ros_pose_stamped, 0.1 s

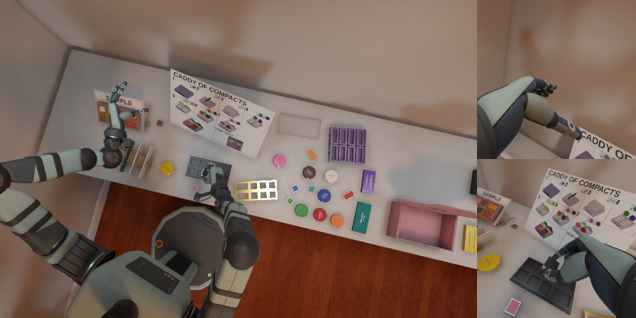R 455 66 142, -19 54 -82, 95 30 -2, 12, tips 13 22 104, 13 55 105, 5 38 53, -9 36 47. L 546 345 396, 93 -20 -31, -32 -86 -40, 81, tips 13 10 103, 18 -89 104, 3 -89 105, -11 -90 102. Base. Camera 456 -93 1239, 10 7 -99, 51 -86 -1
right_pose: {position: {x: 0.4554, y: 0.0660, z: 0.1421}, orientation: {x: -0.566, y: -0.769, z: -0.168, w: 0.245}}
right_gripper: {position: 0.0121}
right_thumb: {thumb_x: 0.0131, thumb_y: 0.0221, thumb_z: 0.1041}
right_index: {index_x: 0.0125, index_y: 0.0555, index_z: 0.1048}
right_middle: {middle_x: 0.0054, middle_y: 0.0380, middle_z: 0.0527}
right_ring: {ring_x: -0.0086, ring_y: 0.0362, ring_z: 0.0468}
left_pose: {position: {x: 0.5456, y: 0.3452, z: 0.3956}, orientation: {x: -0.769, y: 0.258, z: -0.582, w: 0.063}}
left_gripper: {position: 0.0806}
left_thumb: {thumb_x: 0.0126, thumb_y: 0.0103, thumb_z: 0.1033}
left_index: {index_x: 0.0177, index_y: -0.0890, index_z: 0.1043}
left_middle: {middle_x: 0.0033, middle_y: -0.0895, middle_z: 0.1053}
left_ring: {ring_x: -0.0106, ring_y: -0.0901, ring_z: 0.1021}
base: {forward: 0.0000, left: 0.0000, turn_left: 0.000}

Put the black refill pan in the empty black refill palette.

right_pose: {position: {x: 0.4559, y: 0.0652, z: 0.1257}, orientation: {x: -0.571, y: -0.783, z: -0.139, w: 0.203}}
right_gripper: {position: 0.0000}
right_thumb: {thumb_x: 0.0136, thumb_y: 0.0343, thumb_z: 0.1006}
right_index: {index_x: 0.0139, index_y: 0.0442, index_z: 0.1021}
right_middle: {middle_x: 0.0054, middle_y: 0.0380, middle_z: 0.0526}
right_ring: {ring_x: -0.0085, ring_y: 0.0361, ring_z: 0.0470}
left_pose: {position: {x: 0.5452, y: 0.3443, z: 0.3961}, orientation: {x: -0.768, y: 0.258, z: -0.582, w: 0.064}}
base: {forward: 0.0000, left: -0.0001, turn_left: 0.000}
